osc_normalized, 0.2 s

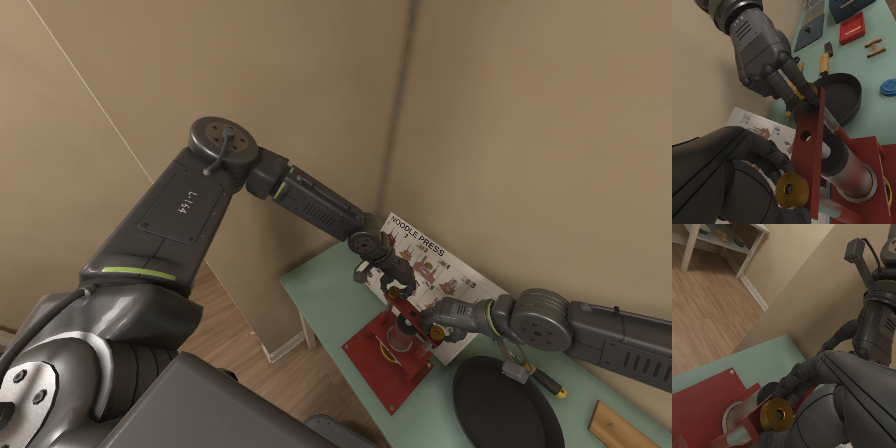R 390 -94 286, 0 0 -100, 16 99 0, 29, tips 13 19 105, 21 60 106, 5 61 105, -8 35 47, -18 35 43. L 450 18 285, 0 2 -100, -19 98 2, 29, tips 14 -18 105, 21 -60 106, 5 -60 105, -9 -36 47, -18 -35 42. Base. Camera 129 34 803, 65 29 -70, 41 -91 0

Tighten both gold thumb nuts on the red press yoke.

[-0.003, -0.008, 0.003, 0.005, -0.005, 0.297, 0.27, 0.000, 0.000, 0.000, 0.000, 0.000, 0.000, 0.000, 0.000, 0.000, 0.000, 0.000, 0.020, -0.002, -0.006, 0.019, -0.008, -0.015, -0.002, 0.000, 0.006, 0.281, 0.29, 0.000, 0.000, 0.000, 0.000, 0.000, 0.000, 0.000, 0.000, 0.000, 0.000, 0.000, 0.000, 0.000, 0.000, 0.000, 0.000, 0.000, 0.000]
